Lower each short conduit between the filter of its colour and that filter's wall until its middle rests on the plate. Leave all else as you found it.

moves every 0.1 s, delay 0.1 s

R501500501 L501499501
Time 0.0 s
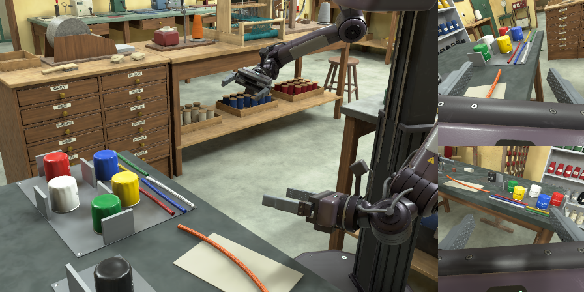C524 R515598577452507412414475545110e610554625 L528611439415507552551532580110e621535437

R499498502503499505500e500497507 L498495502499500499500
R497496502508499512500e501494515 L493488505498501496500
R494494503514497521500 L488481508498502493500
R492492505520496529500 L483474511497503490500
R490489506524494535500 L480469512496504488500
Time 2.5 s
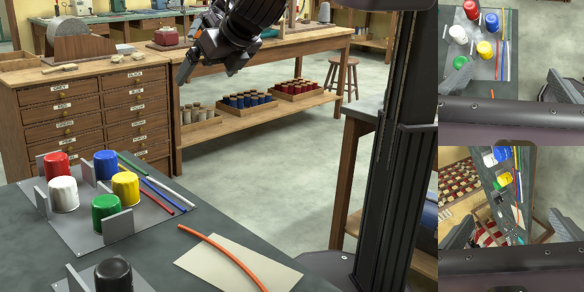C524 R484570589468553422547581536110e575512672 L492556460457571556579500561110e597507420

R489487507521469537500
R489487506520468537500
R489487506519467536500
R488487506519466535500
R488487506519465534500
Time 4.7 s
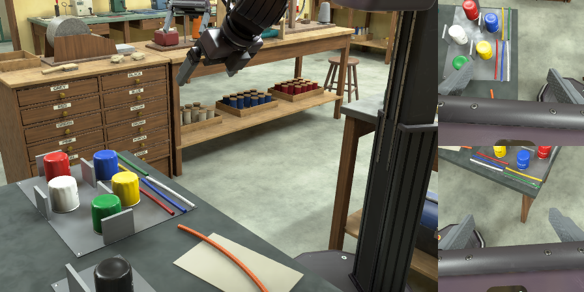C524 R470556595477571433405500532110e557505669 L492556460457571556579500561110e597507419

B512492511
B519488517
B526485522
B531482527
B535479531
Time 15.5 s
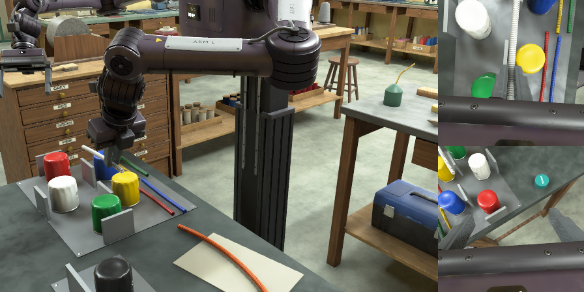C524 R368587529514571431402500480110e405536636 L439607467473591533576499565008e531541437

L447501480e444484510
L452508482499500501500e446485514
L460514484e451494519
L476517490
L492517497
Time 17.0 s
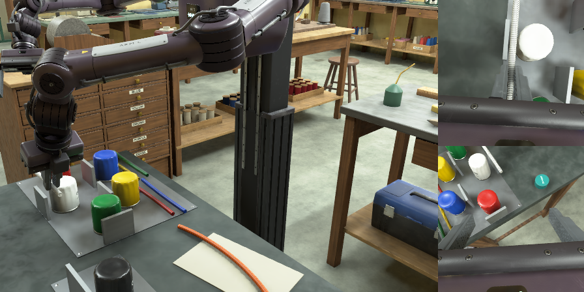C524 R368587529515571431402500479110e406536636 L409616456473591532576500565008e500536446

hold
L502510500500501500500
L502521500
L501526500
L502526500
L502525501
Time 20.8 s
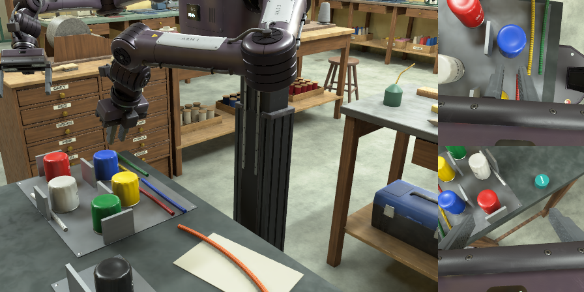C524 R368587529515571431402500479110e405536636 L436607501468588536575500566020e522542439

L526523540502500501500
L518533527
L510538515
L505532506
L503521501
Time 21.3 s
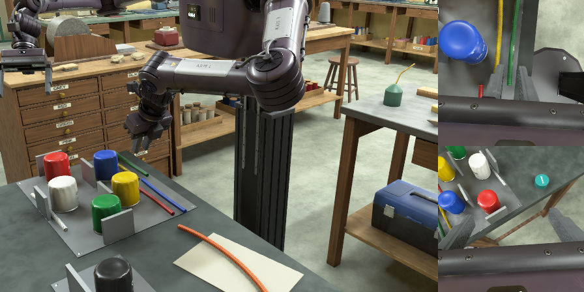C524 R368587529515571431402500479110e405536636 L446623517468587538575499566020e526552443

L501509500
L501502500
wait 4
L501499499
hold
hold
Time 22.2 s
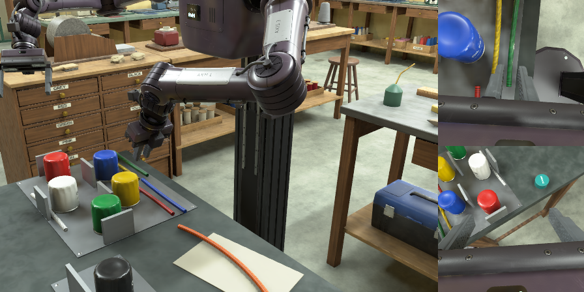C524 R368587529515571431402500479110e405536636 L446626516467587538575500566020e527554444

hold
L498509504
L495519507501499501500
L494520507
L496516505
L497512505
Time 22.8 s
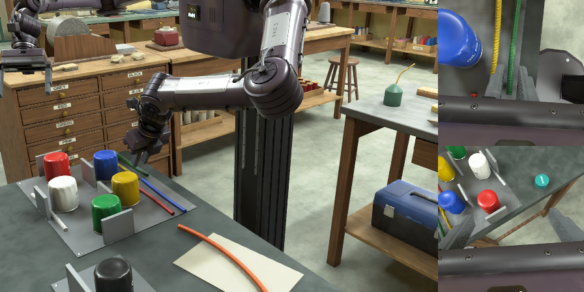C524 R368587529515571431402500479110e405536636 L444633518467586538575499567020e525558446

L499510504
L500506502
hold
hold
L502499500500500500480
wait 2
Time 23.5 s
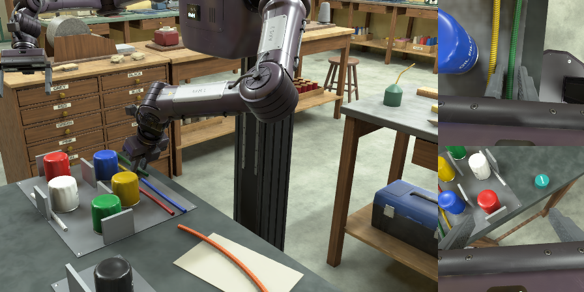C524 R368587529515571431402500479110e405536636 L443638520466586538575500567020e524560448

hold
hold
hold
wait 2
L501486500
L501470499
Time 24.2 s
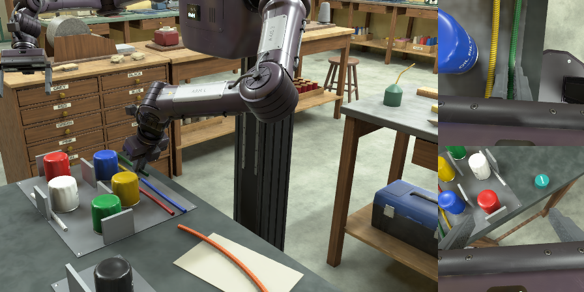C524 R368587529515571431402500479110e405536636 L443637520467586538575500567008e524560448

L501455498500499500500
L502447495500496500500
L504449482500488500500
L506459468500480500500
L507474459500475500500
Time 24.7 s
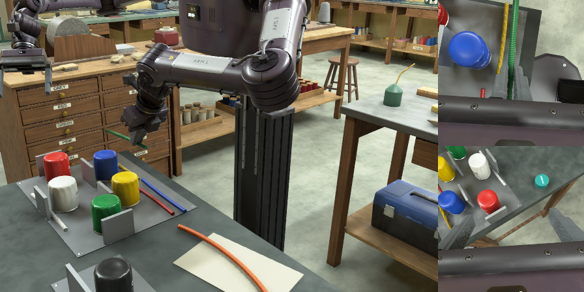C524 R368587529515571431402500479110e405536636 L443614516463586535568500573008e525551442

L507488456500472500500
L508496456500471500500
L508499457500471500500
L508500457500471500500
L508499458499472500500
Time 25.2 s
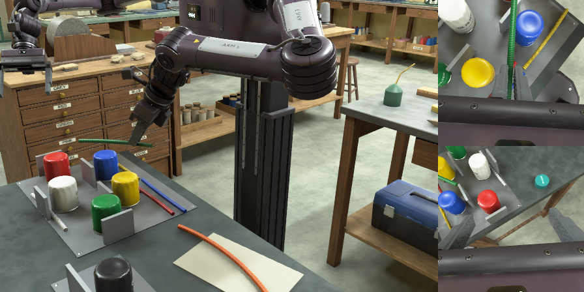C524 R369587529515571431402500479110e405536636 L447607492451586511522499598008e541545438

L509500457499471500500
L510500456500471500500
L511501456500471500500
L511503456500471499500
L511508458500473499500
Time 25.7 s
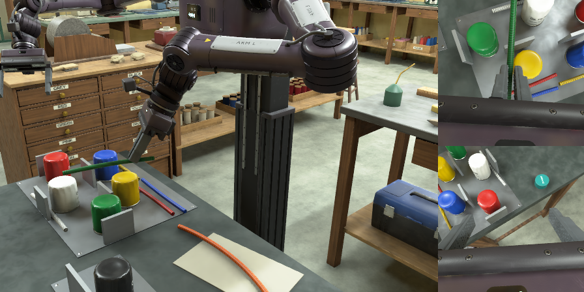C524 R368587529515571431402500479110e405536636 L451607468452586484467499594008e548542438

L509514462499477500500
L507518476499485500500
L504517490500493500500
L502509497
L502502500
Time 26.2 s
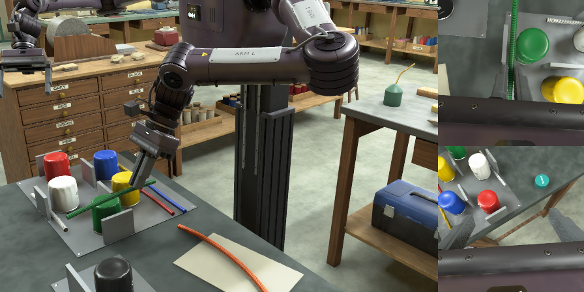C524 R368587529515571431402500479110e405536636 L455615452462587468436500577008e549544439

hold
hold
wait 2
L500500501
hold
hold
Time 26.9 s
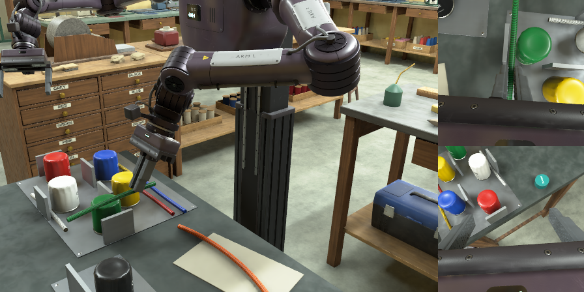C524 R369587529515571431402500479110e405536636 L455615452462587468436500577008e549544439

hold
L501510500
L501520499500499500500
L501525500
L502527500
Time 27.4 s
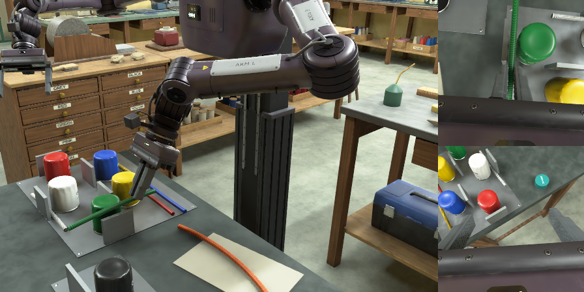C524 R369587529515571431402500479110e405536636 L454621452462587468435500576008e550545440

L502525500
L502522500
L501517500
L501513501
L501511501
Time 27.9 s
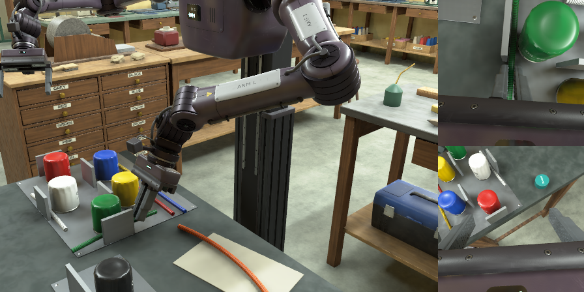C524 R369587529515571431402500479110e405536636 L455634451462587468435500576008e550549441

L501509500
L501505500
hold
hold
hold
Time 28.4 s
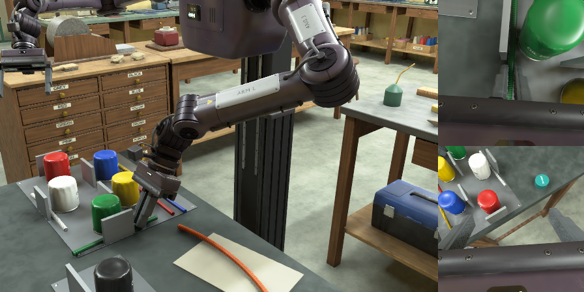C524 R369587529515571431402500479110e405536636 L455637452462587468435500576008e550550442

L501499500499500500510
L501499500499500500508
hold
hold
hold
hold
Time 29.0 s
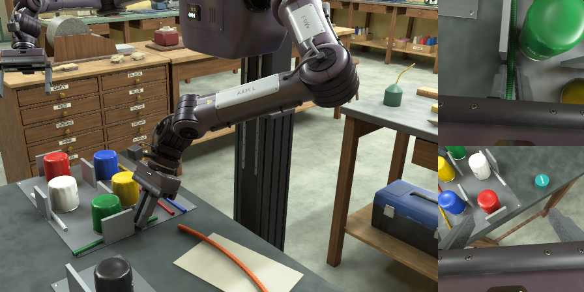C524 R368587529515571431402500479110e405536636 L455637452462586467435501576016e549550442

hold
hold
R513504503502496501460 L501486500
R526509505505492503460 L501470500
R538514507508488505460 L501455499500501501500e502486494
R547518508510485505500 L501446496500504502540e505479492
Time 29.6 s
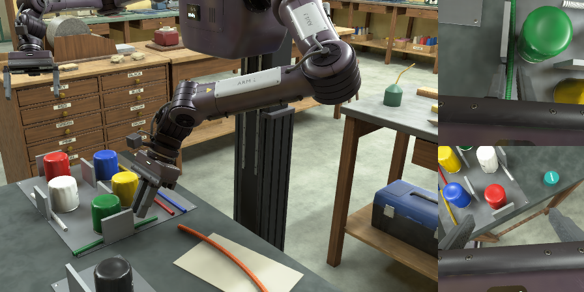C524 R376590530518575436404498471110e406536636 L455628452462586467435500576016e550548441

R551519509510484505500 L501445488500512504540
R553520510511483506460 L501449480499519507540
R553522510511482506460 L501458477499524510540
R550524509510483506460e494510485 L500468476499526511540
R543532509509486505460e495511485 L499475476498527512540
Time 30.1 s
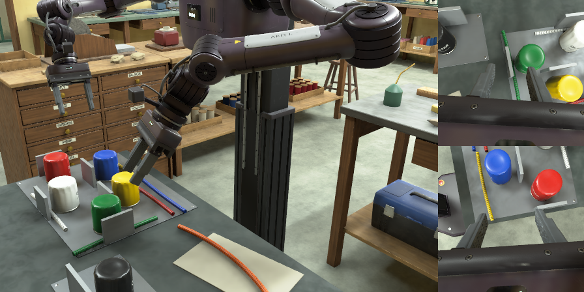C524 R404602535526588460419497442069e405538635 L454602443443580481463495593054e565532440

R534539508508489504461e497516484 L500479476498527512540
R522542505505492502500 L501481477498527512535
R512540503503496501500 L501482478498527512500
R506531502 L502482479499526511500
R502519502 L502484481499523510500
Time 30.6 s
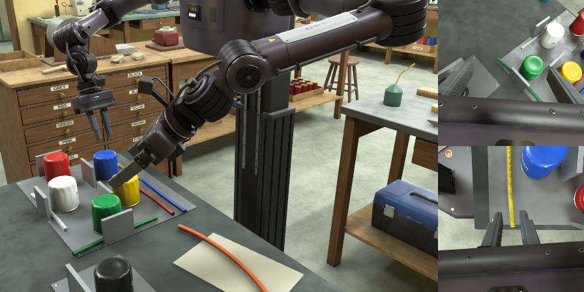C524 R417622537527593474429500430024e405546628 L454592431426566510510496599110e576523444

R500509502 L502487487499517508500
L502491492500511505500
L501495497
L500498500500501501500
hold
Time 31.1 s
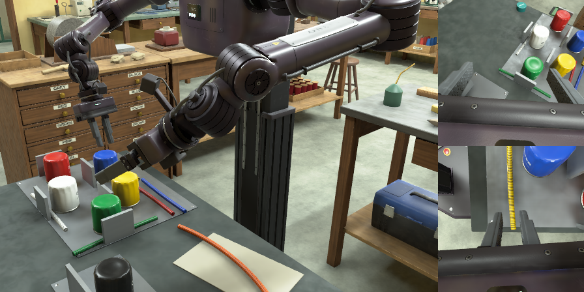C524 R418627537526593474429500430024e405548628 L455586423424557531537499593110e572525442

hold
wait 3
L500499502
hold
hold
hold
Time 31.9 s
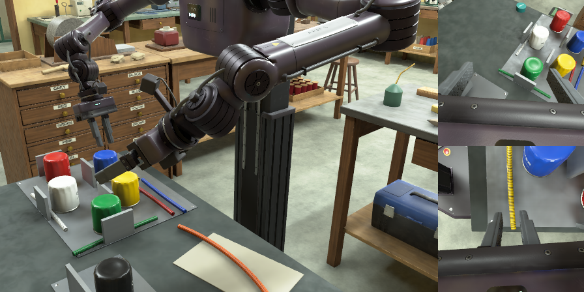C524 R417627538526593474429500430024e405547628 L455586424424557531537499593110e572525442

R503509498
R506518495
R507518495
R505515496
R504513497499501500500
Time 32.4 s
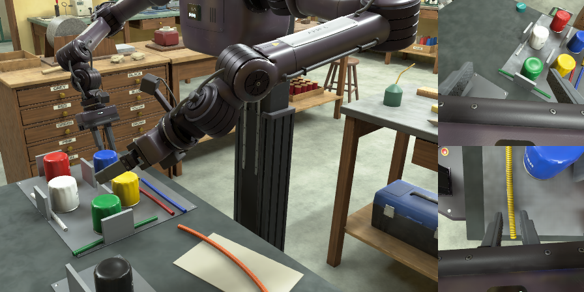C524 R420634535526593474429500430024e406551626 L455586424424557531537499593110e572525442

R503511498 L501499502
hold
R501501501
R501500501500500500476
hold
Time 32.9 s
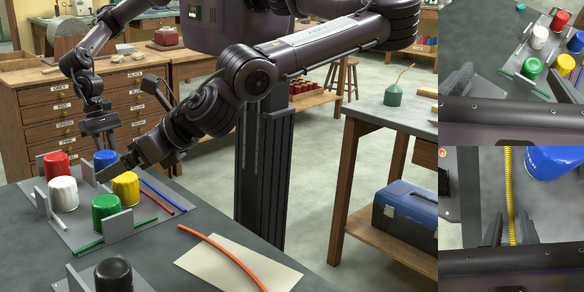C524 R421638534526593473428500430024e407553625 L455586424424557531537499593110e572525442

R500499501
hold
hold
hold
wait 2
R500485501
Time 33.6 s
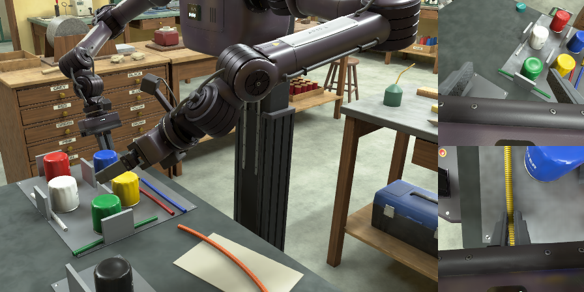C524 R421638534526593473428500430008e407553624 L455586424424557531537499593110e572525442

R500469501
R501455499
R502446494
R504449479e483487477
R505459463500501499500e477484459
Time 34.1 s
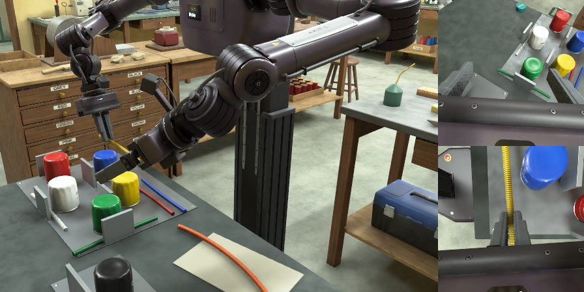C524 R421619533526593472428499430008e404548625 L455586424424557531537499593110e572525442

R506474448500502500500e477485445 L500500500
R508490441500503500500e482487438
R508497439500503500500e491495436
R508500441e500502439
R508507446499502501500
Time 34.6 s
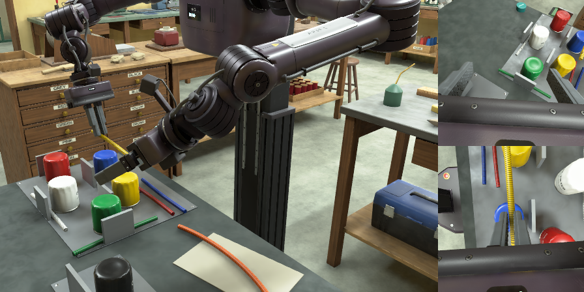C524 R424607504526593473426501433008e394541596 L455587423424557531537499593110e572525442

R507514453499503501500
R504518471
R501518489499501500500
R500511500
R500503502
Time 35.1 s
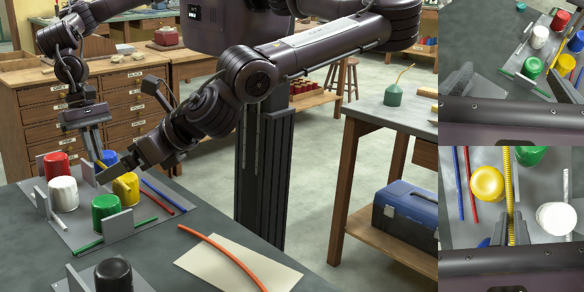C524 R427615483524593472424500435008e397544576 L455587423424557531537499593110e572525442

hold
hold
R501510500500499500500
R500521500
R500526501
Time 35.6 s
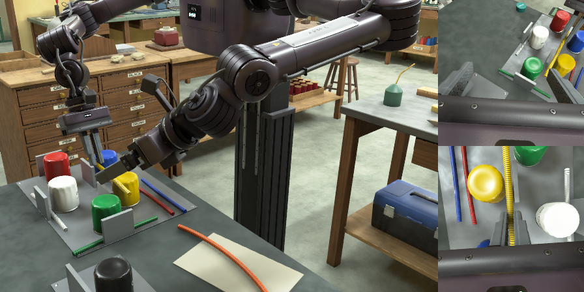C524 R427617483524593471424500435008e398546575 L455586424424557531537499593110e572525442

R500527502
R500525502
R500522502
R501517501
R500513501
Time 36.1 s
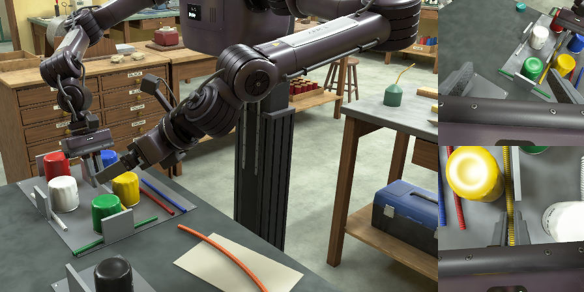C524 R427632483524593472424500435008e401551575 L455586424424557531537499593110e572525442

R500511502
R500509502
R501505501
hold
hold
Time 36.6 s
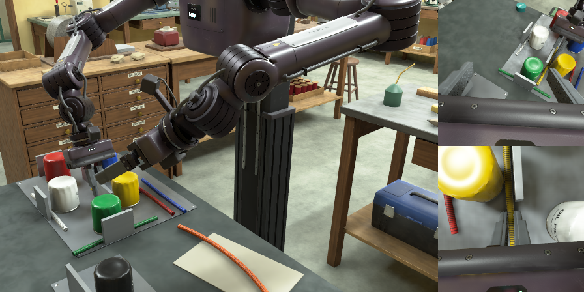C524 R427638483524593471424500435008e402553574 L455586424424557531537499593110e572525442

hold
R500500502500500500510
R500500502500500500508
hold
hold
hold
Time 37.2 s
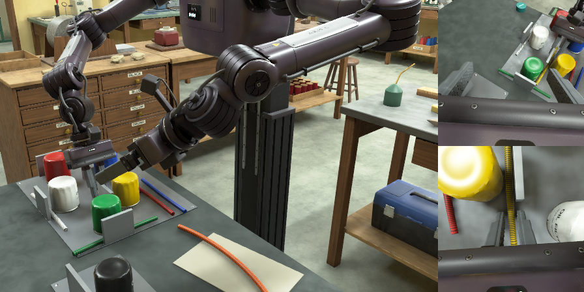C524 R427638483524593472424500435016e402553574 L455586424424557531537499593110e572525442

hold
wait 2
R500485501
R500469501
R501455501
R504448504500499499504
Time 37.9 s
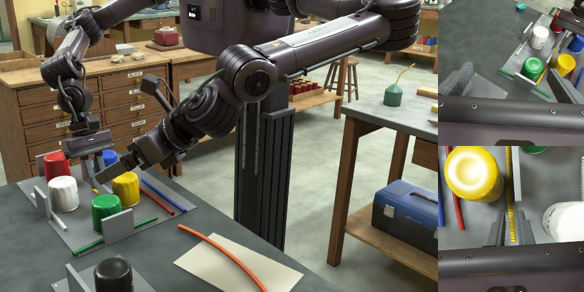C524 R427631483524593471424500435016e401551575 L455586424424557531537499593110e572525442

R513447511
R524455519499499498500
R535481526498498498500
R539509529498497497500
R530531522
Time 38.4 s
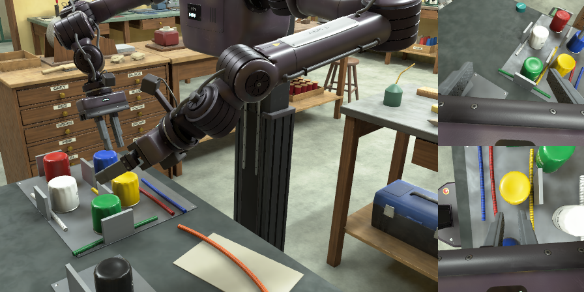C524 R439610492527591470426500433020e396544581 L455586424424557531537499593110e572525442

R516542512499499499500
R507536506
R502524503
R500511502
hold
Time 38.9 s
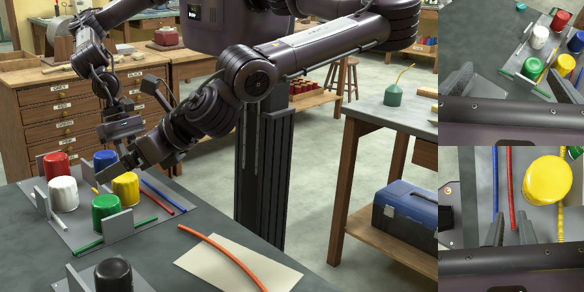C524 R445626496529591469427501432020e400553587 L455587423424557531537499593110e572525442

R500499501
hold
R501501500
R503509498
R506517495
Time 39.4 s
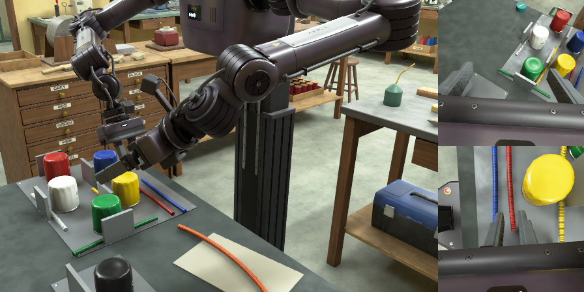C524 R446628496529591469427500432020e400553587 L455586424424557531537499593110e572525442

R506518494
R505515496
R504512497499500500500
R503510498
R501506500
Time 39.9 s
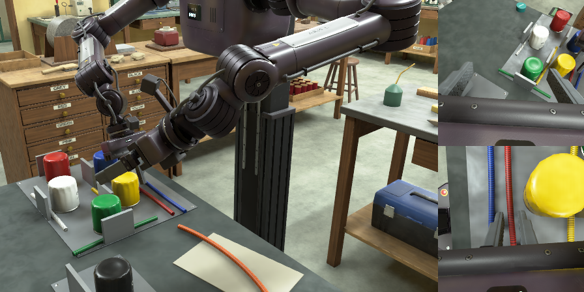C524 R448637493529590469427500432020e403557583 L455586424424557531537499593110e572525442

hold
hold
R501499502500500500480
hold
R500499501
hold
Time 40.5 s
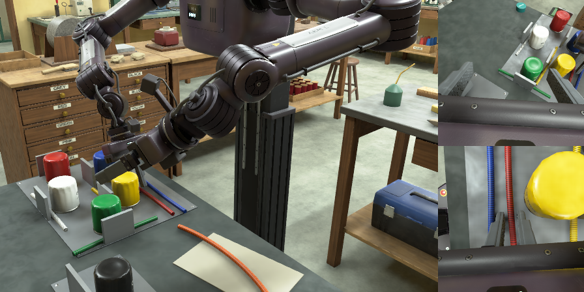C524 R449638493529590469427500432010e403558583 L455586424424557531537499593110e572525442

hold
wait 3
R500485501
R500469502
R498454503500501500500
R495446504500505500500
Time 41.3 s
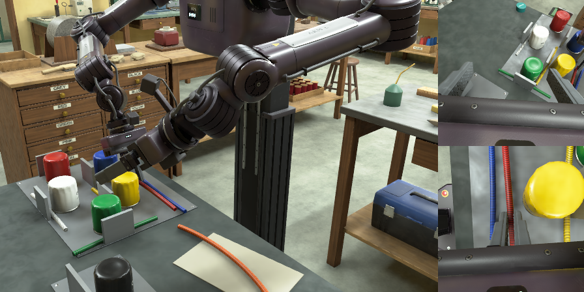C524 R448631493529590469427500432008e402556583 L455586424424557531537499593110e572525442

R484450509500514500500
R473460515500522500500
R467476519500527499500
R466489519500529499500
R467496518501530500500
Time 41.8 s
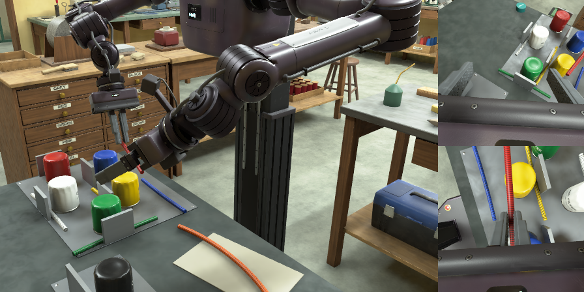C524 R438608498518590461409500458008e396547593 L455586424424557531537499593110e572525442

R468499518501530500500
R468500518500530500500
R468500519500530501500
R468500520500529501500
R467500520500529500500
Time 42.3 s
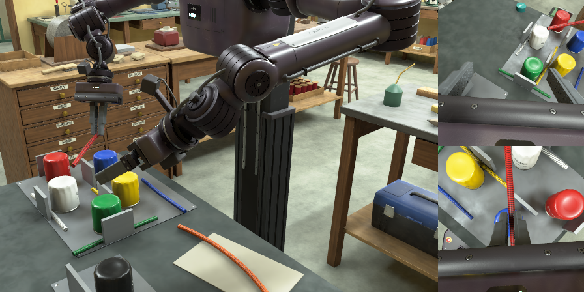C524 R421607507497591458400501509008e396545607 L455586423424557531537499593110e572525442

R467501520500529500500
R467503520500529500500
R468508520500528500500
R471513520501525501500
R481517514500517501500
